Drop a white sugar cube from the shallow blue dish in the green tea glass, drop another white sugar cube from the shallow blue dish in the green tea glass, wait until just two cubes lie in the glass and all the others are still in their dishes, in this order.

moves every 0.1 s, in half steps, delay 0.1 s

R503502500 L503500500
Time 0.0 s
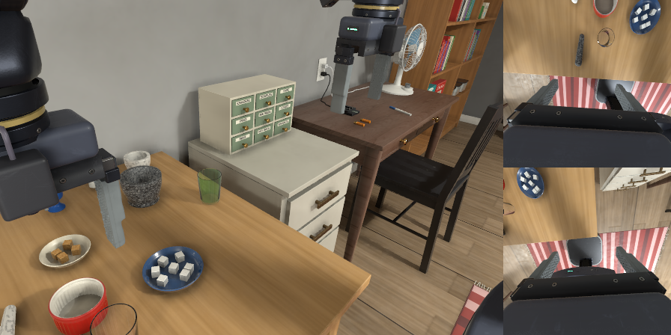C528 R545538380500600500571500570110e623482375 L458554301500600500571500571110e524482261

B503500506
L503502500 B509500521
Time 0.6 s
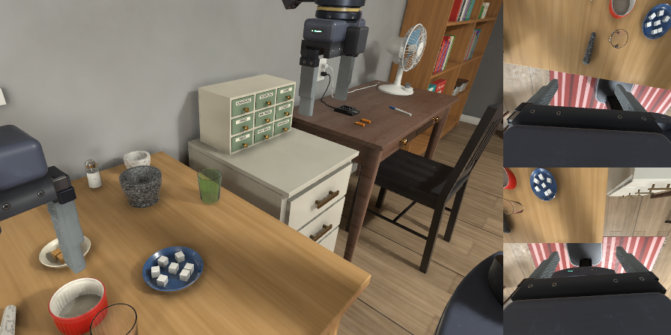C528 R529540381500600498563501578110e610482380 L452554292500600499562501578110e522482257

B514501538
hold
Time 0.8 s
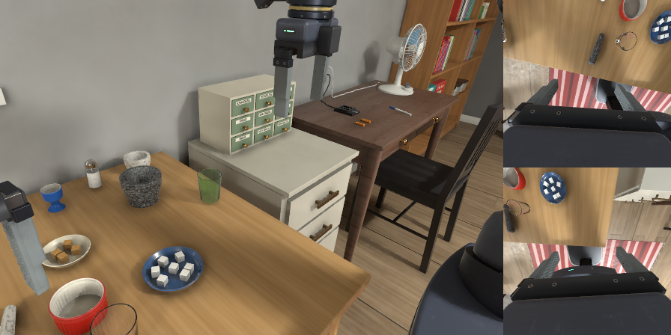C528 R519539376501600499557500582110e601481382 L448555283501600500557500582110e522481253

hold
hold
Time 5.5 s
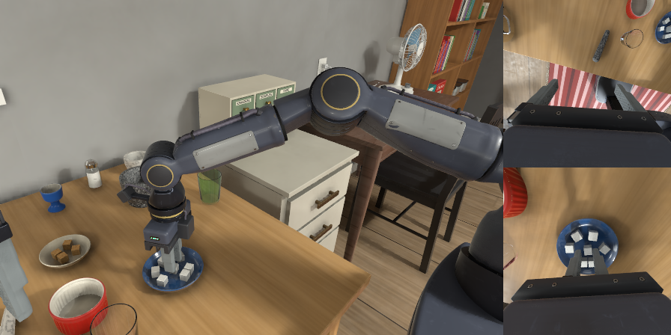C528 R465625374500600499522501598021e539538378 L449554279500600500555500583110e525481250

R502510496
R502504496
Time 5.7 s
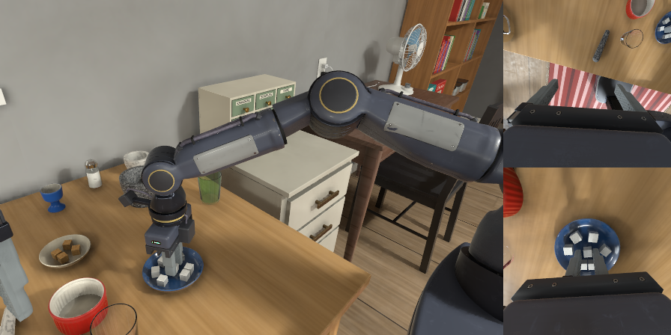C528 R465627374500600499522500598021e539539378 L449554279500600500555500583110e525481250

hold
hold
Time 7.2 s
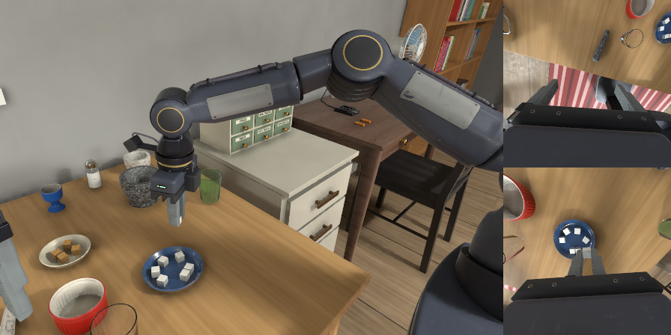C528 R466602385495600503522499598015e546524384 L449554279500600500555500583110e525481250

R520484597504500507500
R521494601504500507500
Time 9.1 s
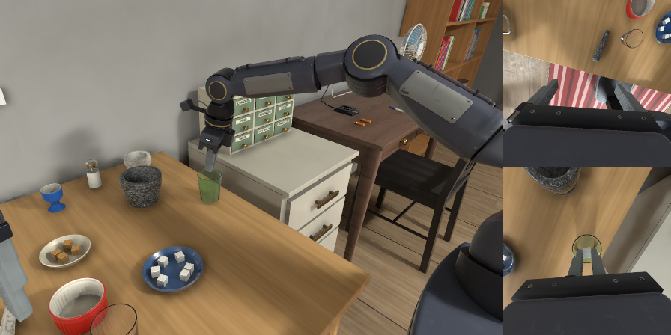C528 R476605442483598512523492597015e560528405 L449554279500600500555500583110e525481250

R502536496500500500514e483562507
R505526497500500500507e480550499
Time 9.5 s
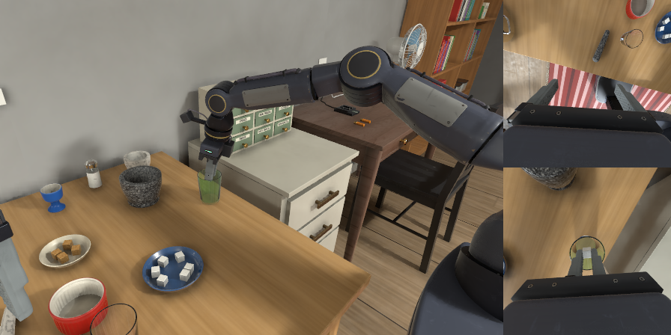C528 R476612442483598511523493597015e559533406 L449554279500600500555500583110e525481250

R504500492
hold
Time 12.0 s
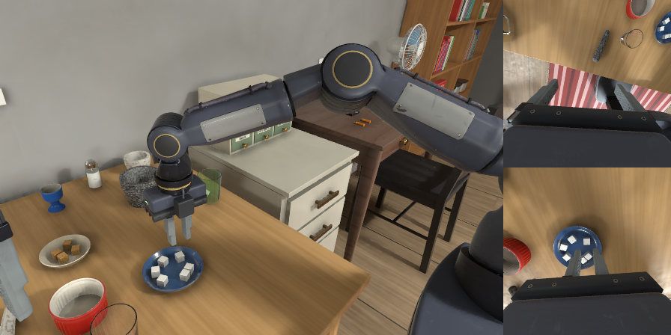C528 R467614381500600501580500560022e543529380 L449554279500600500555500583110e525481250

hold
hold
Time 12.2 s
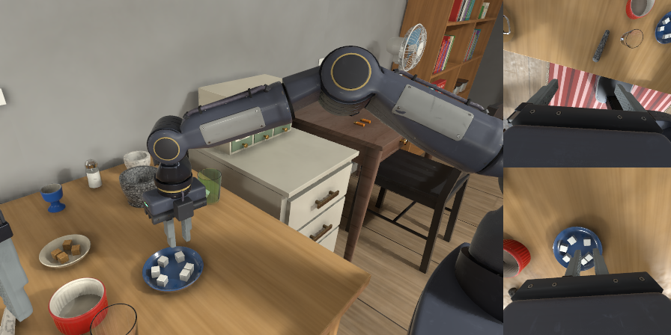C528 R467615381500600501581500559022e542530380 L449554279500600500555500583110e525481250

R503520498498502501500
R503538498498506501500
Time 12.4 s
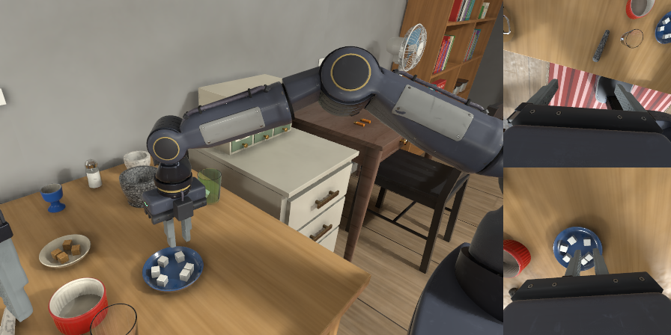C528 R467615381500600501581500559022e542530380 L449554279500600500555500583110e525481250

R504550499499506498500
R503544498500504500500
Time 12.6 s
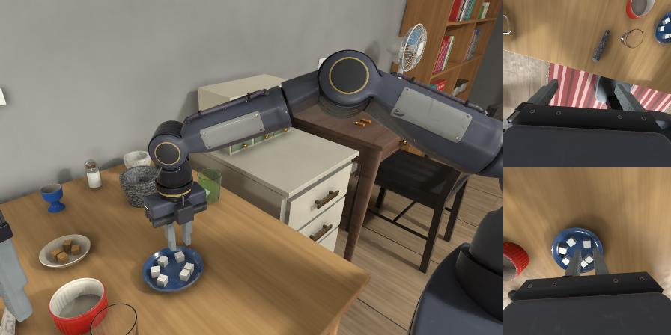C528 R467619381500600500582500557022e542532380 L449554279500600500555500583110e525481250

R503534498
R503522498500502500489
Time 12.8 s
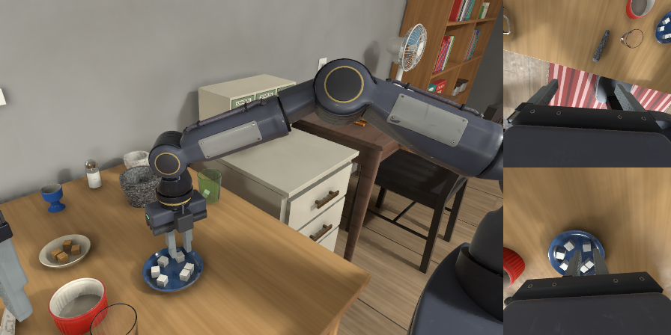C528 R467624381500600499583500556022e541535380 L449554279500600500555500583110e525481250

R503512498
R505506497
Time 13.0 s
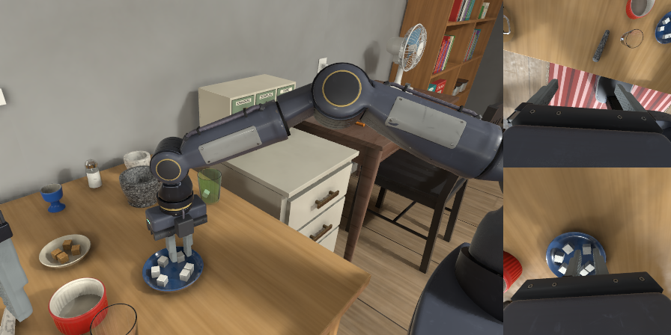C528 R467626381500600499583500555022e540536380 L449554279500600500555500583110e525481250

hold
hold
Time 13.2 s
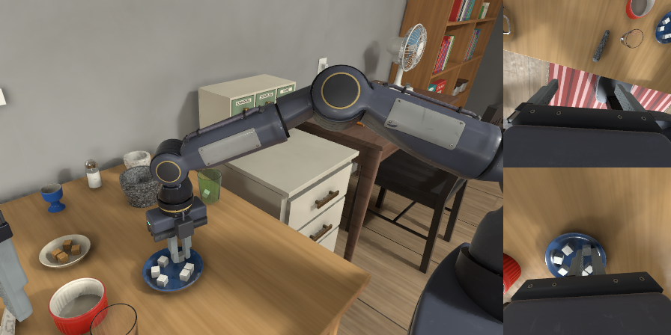C528 R467627381500600499583500555015e540537380 L449554279500600500555500583110e525481250

R502502496
hold
hold
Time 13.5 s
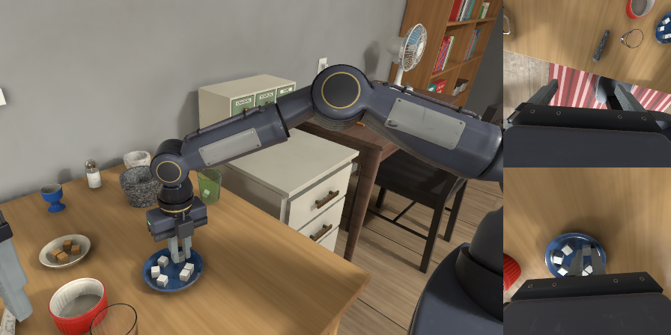C528 R467627381500600499583500555015e540537380 L449554279500600500555500583110e525481250

R503482498
R503460498
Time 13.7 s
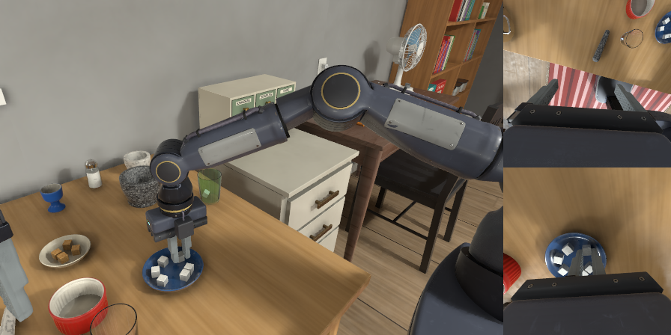C528 R467627381500600499583500555015e540537380 L449554279500600500555500583110e525481250

R503432501502500503500
R505420508502500503500
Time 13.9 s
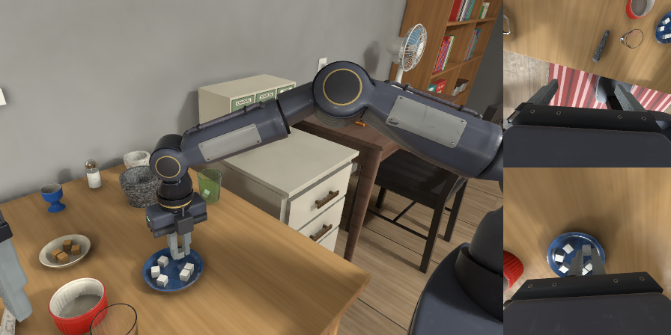C528 R466623381500600499583500555015e541534380 L449554279500600500555500583110e525481250

R507410529503500505500e520474523
R510416548504500507500
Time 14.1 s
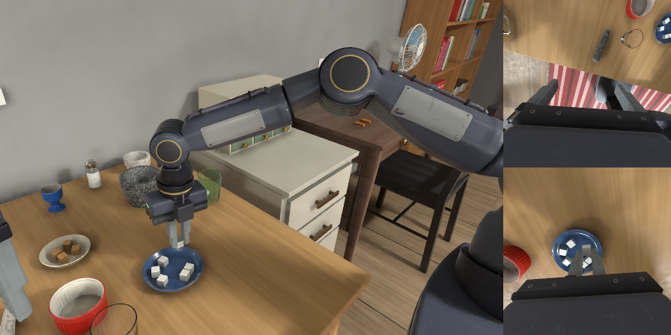C528 R467615382498600500583501555015e543529381 L449554279500600500555500583110e525481250

R517432573507500507500
R519454588506500506500
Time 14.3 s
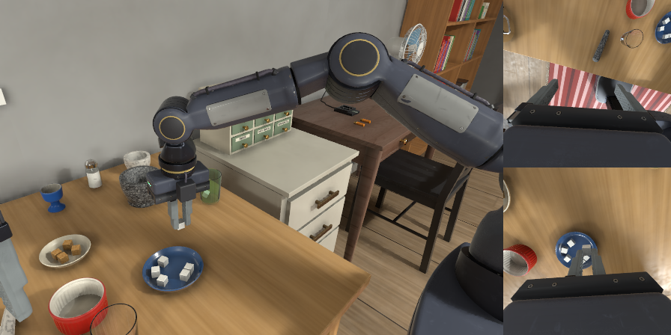C528 R467606387496600502583502555015e547524384 L449554279500600500555500583110e525481250

R520474599504500507500
R519490602504500507500
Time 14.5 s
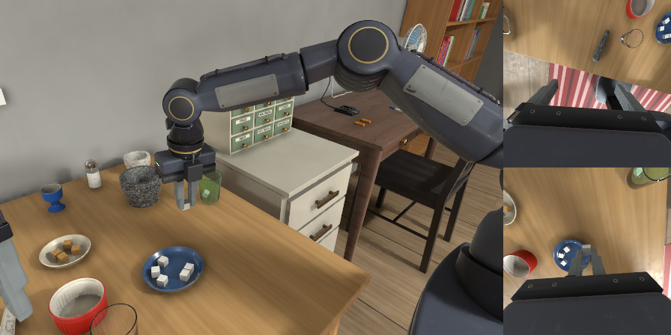C528 R469600397494600504583503555015e550520387 L450554279500600500555500583110e525481250

R520496604505500508500
R522498603507500507500
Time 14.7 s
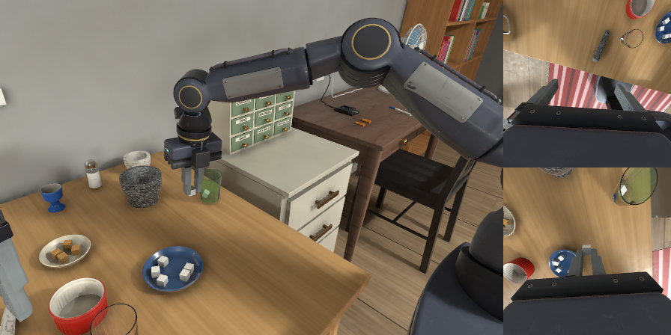C528 R471599407491600505583505555015e553520392 L449554279500600500555500583110e525481250

R523500600507500507500
R523502600507500507500
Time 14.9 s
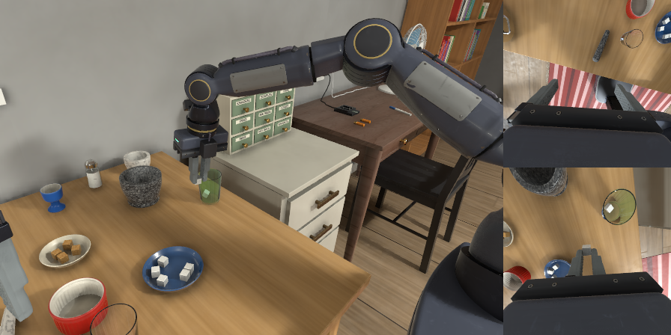C528 R473599419489599507583506556015e556520396 L449554279500600500555500583110e525481250

R520508589505500508500
R517516573504500507500
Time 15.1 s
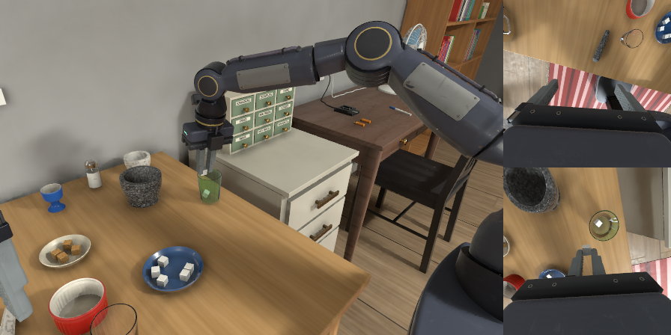C528 R475599430486599509583507556015e558522399 L449554279500600500555500583110e525481250

R511522543
R507526517504500502500
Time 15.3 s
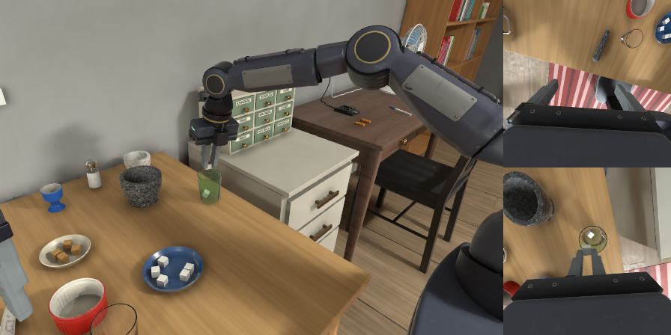C528 R476600438484598510583508556015e560524402 L450554279500600500555500583110e525481250

R504518499
R504506495
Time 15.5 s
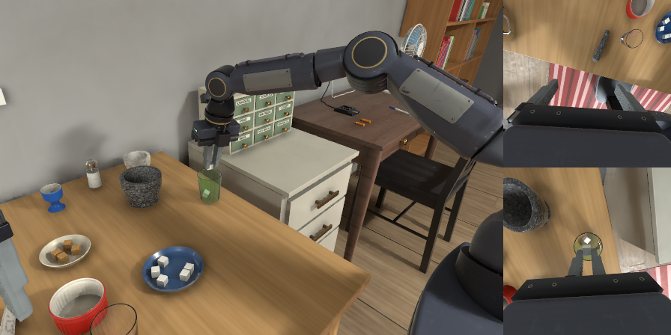C528 R477603441483598511583508556015e560526403 L449554279500600500555500583110e525481250

hold
hold
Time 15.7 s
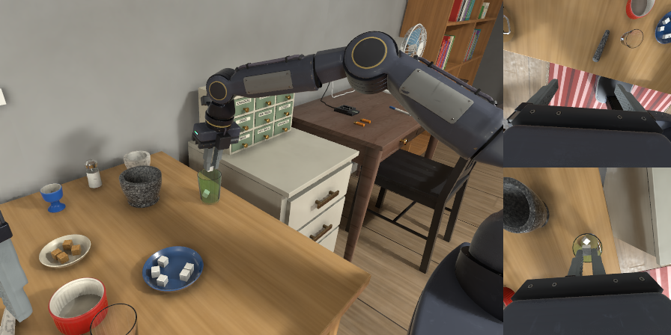C528 R477604441483598512583508556015e560526404 L449554279500600500555500583110e525481250

hold
hold
hold
R503500493
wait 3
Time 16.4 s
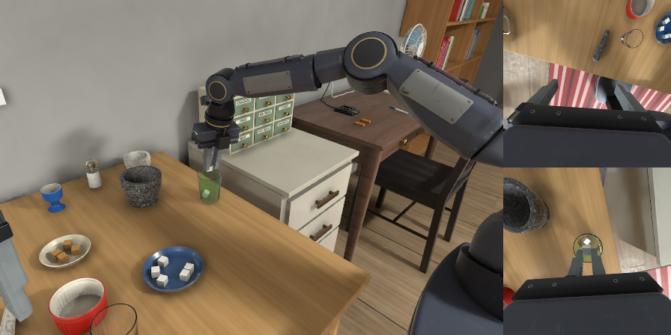C528 R476604441483598512583508556015e560526403 L449554279500600500555500583110e525481250

R504512495
R501524494
R501530494
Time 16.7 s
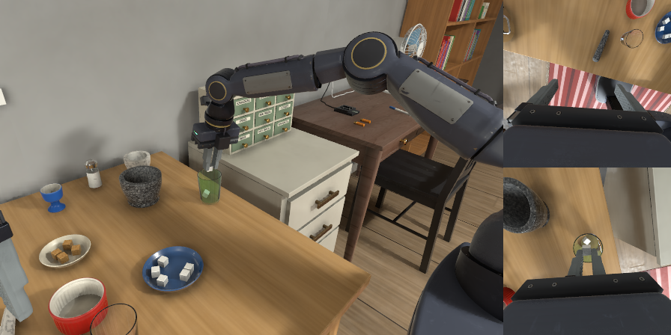C528 R476605441483598512582508556015e559526404 L449554279500600500555500583110e525481250

R504526495500500500514
R505514497500500500509
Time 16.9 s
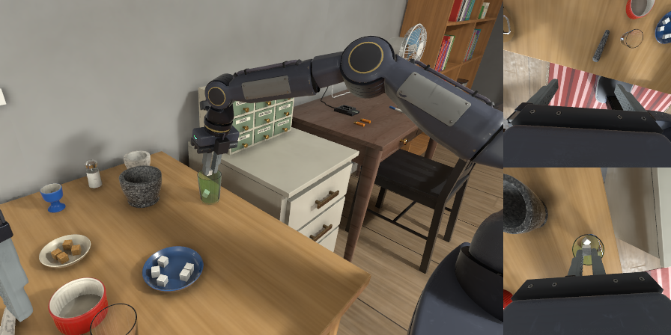C528 R476608441483598512582508556015e558528404 L449554279500600500555500583110e525481250

R504506495
hold
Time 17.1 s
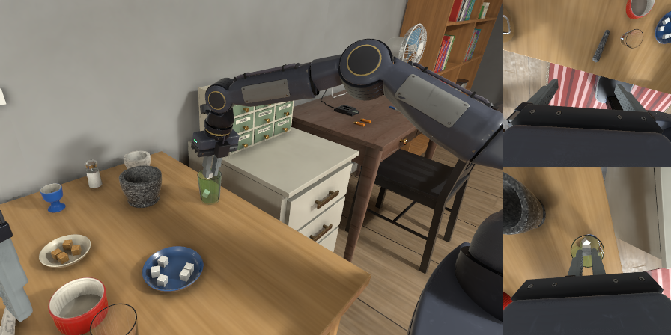C528 R476610441483598511583508556015e558529404 L449554279500600500555500583110e525481250

hold
hold
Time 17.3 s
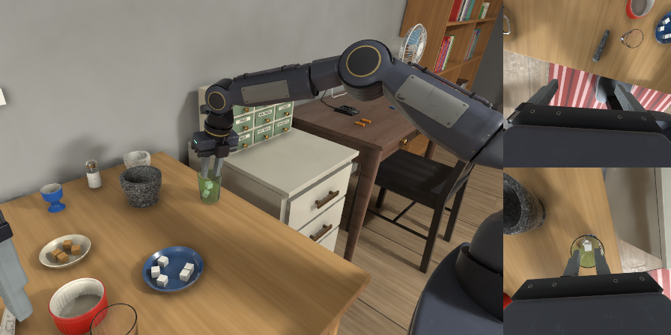C528 R476610441483598511583508556027e558529404 L449554279500600500555500583110e525481250

R506496494
R507476493e496526505
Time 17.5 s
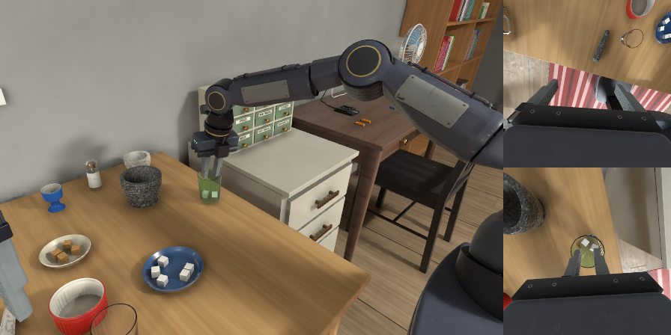C528 R476610441483598511582508556024e558529404 L449554279500600500555500583110e525481250

R511452491
R523430485
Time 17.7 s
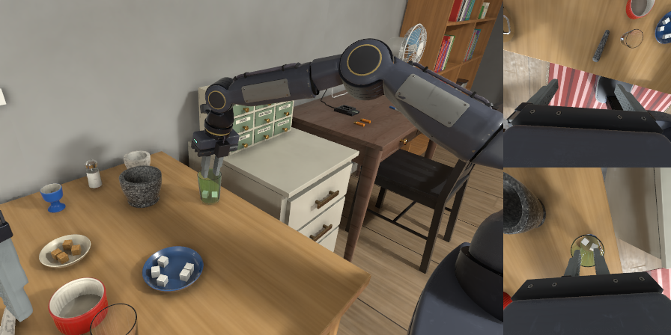C528 R476608441483598511582508556024e559529404 L449554279500600500555500583110e525481250

R535420473501500502540
R552420463501500502540
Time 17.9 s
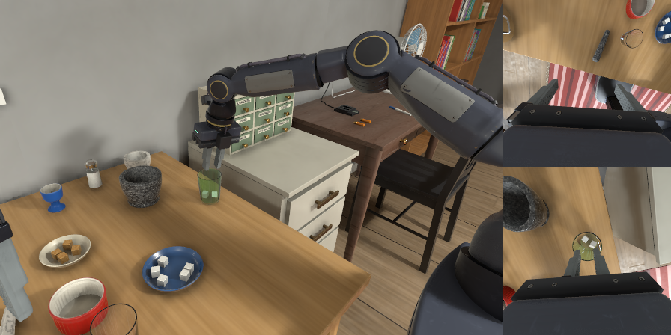C528 R478601440483598511583508556024e562524404 L449554279500600500555500583110e525481250

R564430456500500500540
R569444455499500498540
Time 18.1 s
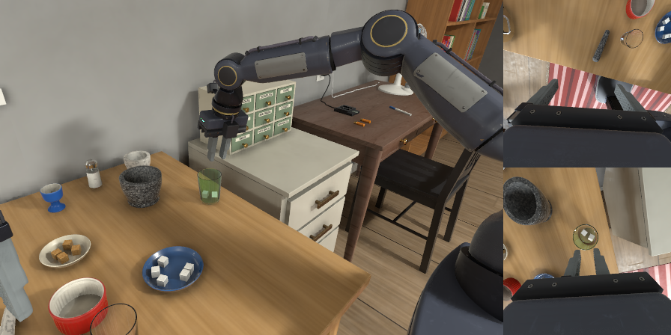C528 R483593437482598512582509556024e568514404 L449554279500600500555500583110e525481250

R561460458499500498540
R547472467500500500540
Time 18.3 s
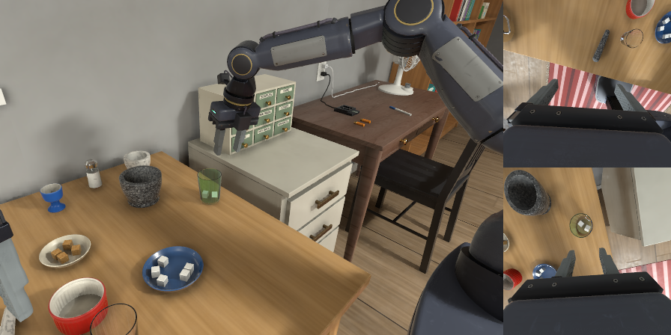C528 R490586432482598512582509556053e575506403 L450554279500600500555500583110e525481250

R532484476500500500540
R519492485500500500540
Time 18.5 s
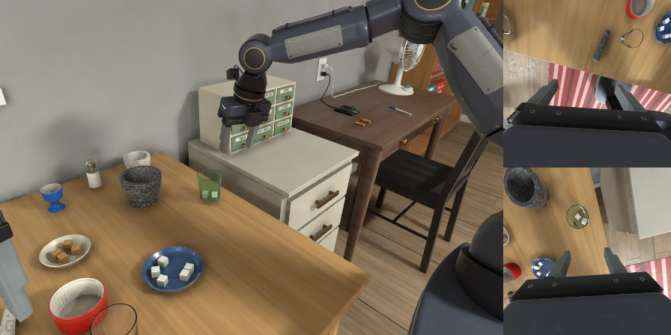C528 R495583429482598512582509556064e580501401 L450554279500600500555500583110e525481250

R507500493499500498536
hold
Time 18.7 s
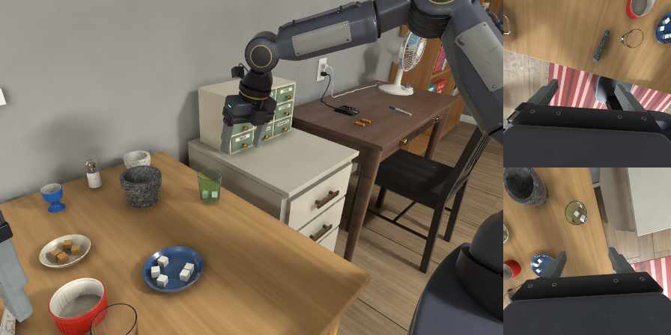C528 R497582428482598512582509556088e582499401 L449554279500600500555500583110e525481250

hold
hold
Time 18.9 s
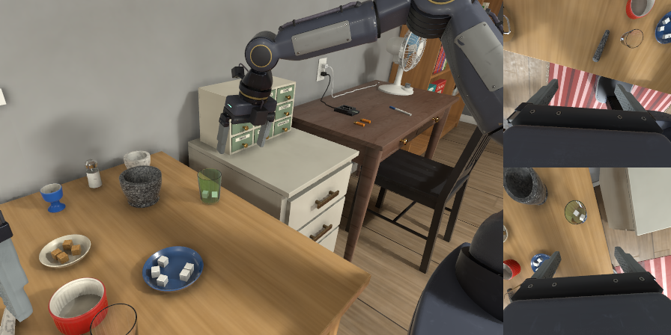C528 R497582428482598511582509556104e582499401 L449554279500600500555500583110e525481250

hold
hold
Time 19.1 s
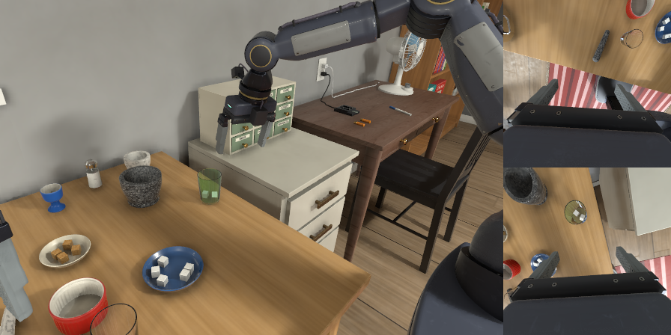C528 R497582428482598511582509556110e582499401 L449554279500600500555500583110e525481250

hold
hold
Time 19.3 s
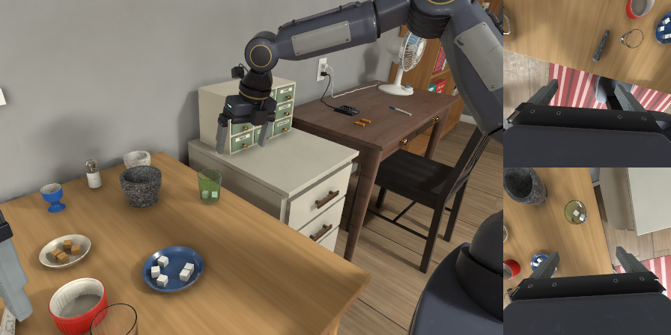C528 R497582428482598511582509556110e582499401 L449554279500600500555500583110e525481250

hold
hold
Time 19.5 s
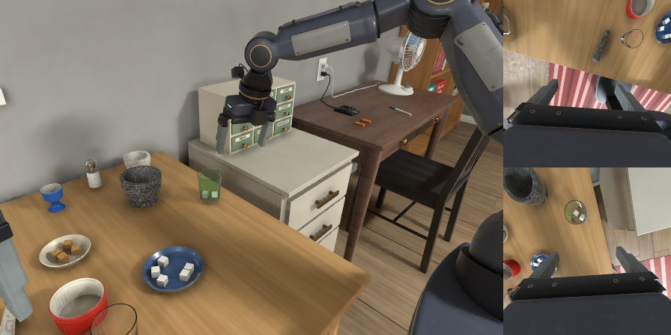C528 R497582428482598511582509556110e582499401 L449554279500600500555500583110e525481250

hold
hold
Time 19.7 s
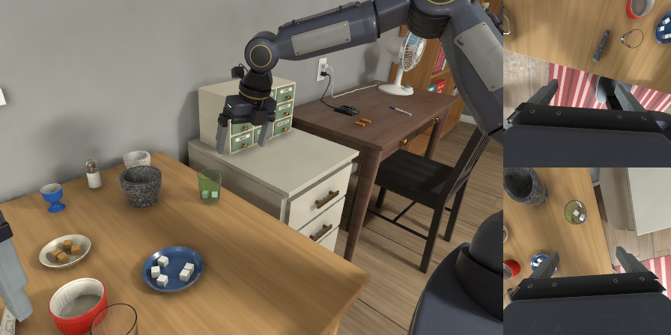C528 R497582428482598511582509556110e582499401 L449554279500600500555500583110e525481250

hold
hold
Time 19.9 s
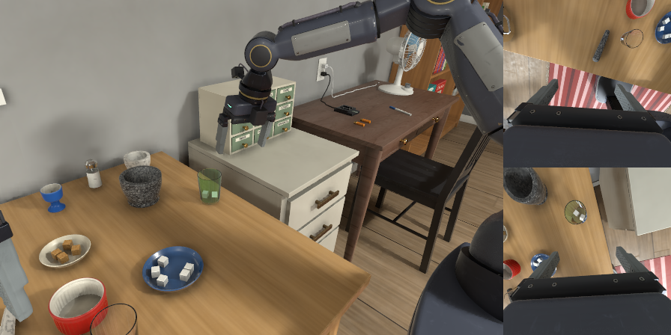C528 R497582428482598511582509556110e582499401 L449554279500600500555500583110e525481250

hold
hold
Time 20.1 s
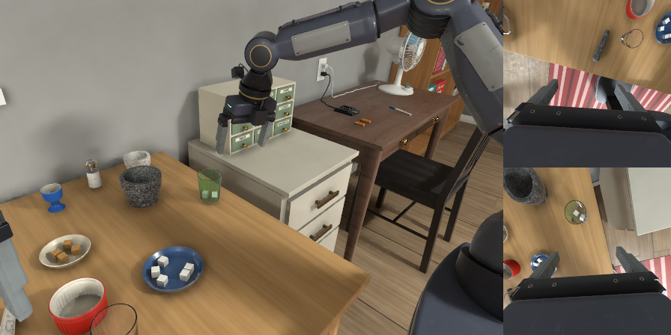C528 R497582428482598511582509556110e582499401 L449554279500600500555500583110e525481250

hold
hold
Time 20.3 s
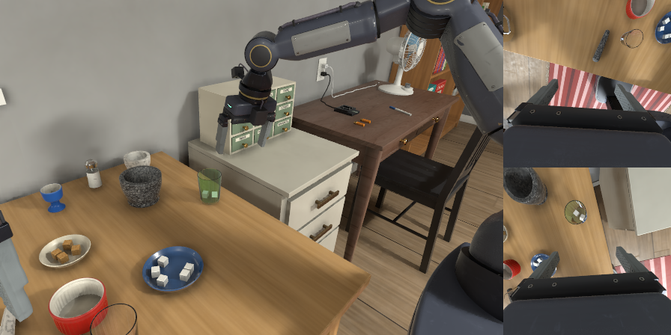C528 R497582428482598511582509556110e582499401 L449554279500600500555500583110e525481250

hold
hold
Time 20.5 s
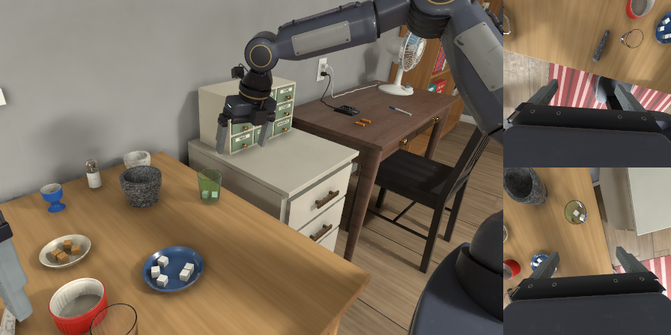C528 R497582428482598511582509556110e582499401 L449554279500600500555500583110e525481250

done
